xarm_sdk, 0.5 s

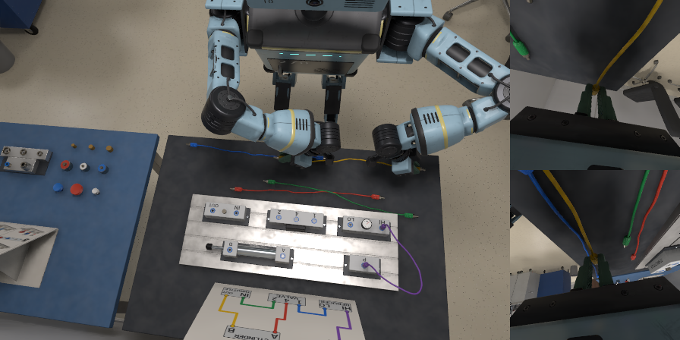R 375 -59 58, -1 -61 -79, 100 -1 0, 12. L 375 353 59, 1 60 -80, -100 1 -1, 12. Base. Camera 856 5 1154, -36 -13 -92, -13 99 -9
right.set_servo_cartesian([374.5, -59.1, 57.7, -179.7, 37.9, 89.7])
right.set_gripper_position(91)
left.set_servo_cartesian([375.3, 353.0, 59.1, -179.4, 37.0, -90.0])
left.set_gripper_position(91)
base.move(0.0, 0.0, 0.0)

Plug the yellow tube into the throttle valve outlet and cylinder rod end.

right.set_servo_cartesian([395.4, -75.5, 140.9, -179.5, 27.1, 85.9])
right.set_gripper_position(0)
left.set_servo_cartesian([401.8, 273.6, 141.9, -179.6, 26.0, -85.3])
left.set_gripper_position(0)
base.move(-0.1, -0.1, 0.0)
